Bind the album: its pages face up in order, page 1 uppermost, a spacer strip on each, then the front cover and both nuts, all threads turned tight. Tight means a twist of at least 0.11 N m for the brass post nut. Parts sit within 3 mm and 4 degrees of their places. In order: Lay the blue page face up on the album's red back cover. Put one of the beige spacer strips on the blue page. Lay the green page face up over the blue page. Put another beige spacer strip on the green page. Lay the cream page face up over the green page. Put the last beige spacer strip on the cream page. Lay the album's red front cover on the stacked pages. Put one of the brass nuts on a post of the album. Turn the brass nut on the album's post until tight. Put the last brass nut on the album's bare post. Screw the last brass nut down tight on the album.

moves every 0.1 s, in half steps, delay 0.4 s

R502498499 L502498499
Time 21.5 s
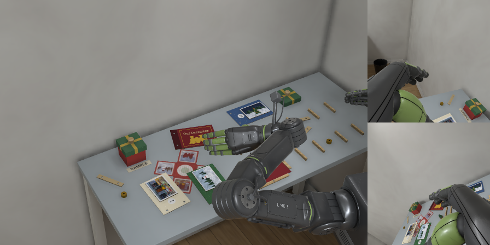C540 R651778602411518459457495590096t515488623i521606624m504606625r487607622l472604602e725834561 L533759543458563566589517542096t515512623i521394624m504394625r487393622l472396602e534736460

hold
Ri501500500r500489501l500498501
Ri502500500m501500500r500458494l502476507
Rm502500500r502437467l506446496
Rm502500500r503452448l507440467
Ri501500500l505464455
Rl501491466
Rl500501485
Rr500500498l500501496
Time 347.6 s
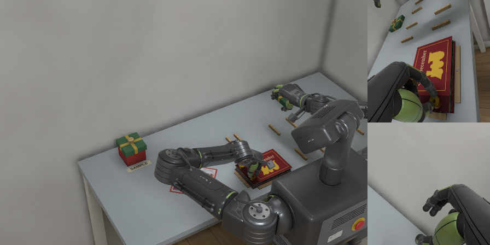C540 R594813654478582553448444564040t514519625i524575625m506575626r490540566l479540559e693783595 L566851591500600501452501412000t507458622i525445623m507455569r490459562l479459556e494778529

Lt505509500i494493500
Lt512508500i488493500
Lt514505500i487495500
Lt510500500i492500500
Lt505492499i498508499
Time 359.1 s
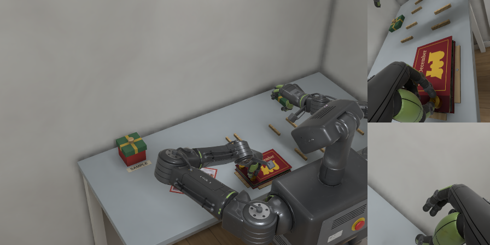C540 R594813654478582553448444564040t514519625i524575625m506575626r490540566l479540559e693783595 L566851591500600501452501412000t509460622i523444623m507455569r490459562l479459556e494778529

Lt495509501i505492501
Lt502510501i498492501
Lt510509500i491493500
Lt514507500i487494500
Lt512502500i490498500
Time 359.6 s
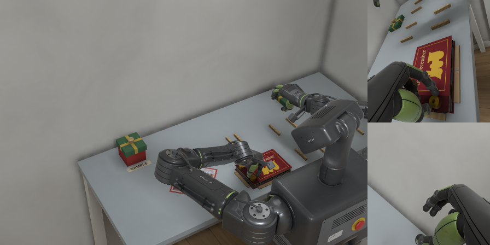C540 R594813654478582553448444564040t514519625i524575625m506575626r490540566l479540559e693783595 L566851591500600500452500413000t501462623i529441624m507455569r490459562l479459556e494778529

Lt506495499i495505499
Lt502488498i500512498
Lt501485497i502515497
Lt498486497i502513497
L501500498t498486496i502512496
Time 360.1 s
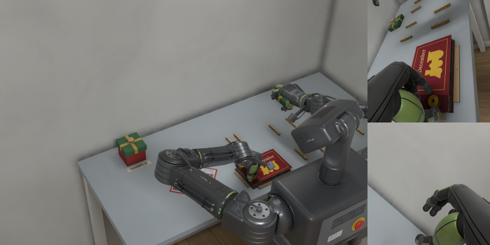C540 R594813654478582553448444564040t514519625i524575625m506575626r490540566l479540559e693783595 L566852591500600500452500412011t516471623i516434624m507455569r490459562l479459556e494779529

Lt498486496i503512496
Lt499486496i504512496
Lt500488497
Lt500490498i503508497
Lt500489498i502509497
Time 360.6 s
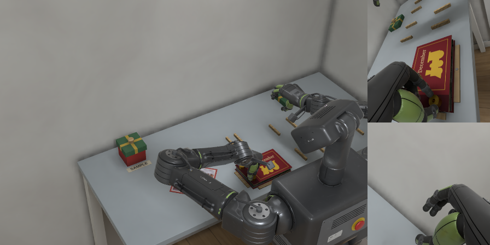C540 R594813654478582553448444564040t514519625i524575625m506575626r490540566l479540559e693783595 L566851591500600501452501412001t512465623i517443623m507455569r490459562l479459556e494778529

Li502509497
Lt502491498
Lt496505501i504497501
Lt494509502i505494502
Lt494510502i505493502
